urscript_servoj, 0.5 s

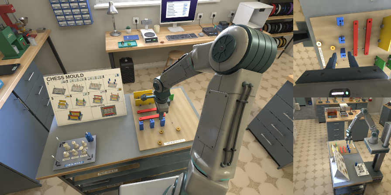R joints 33 31 40 121 -31 39 -66, 481 -5 119, 0 0 -100, 100 6 0, 36. Torso joints 593. Base. Camera 4 137 747, 70 -10 -71, -15 -99 0
servoj([0.5834, 0.5361, 0.6921, 2.1145, -0.5490, 0.6724, -1.1513])
rq_move(173)
set_torso([0.593])
set_base([0.000, 0.000, 0.0000])

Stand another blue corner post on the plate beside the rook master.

servoj([0.6052, 0.5768, 0.6509, 2.1105, -0.5869, 0.6370, -1.1789])
set_base([0.000, 0.000, 0.0001])
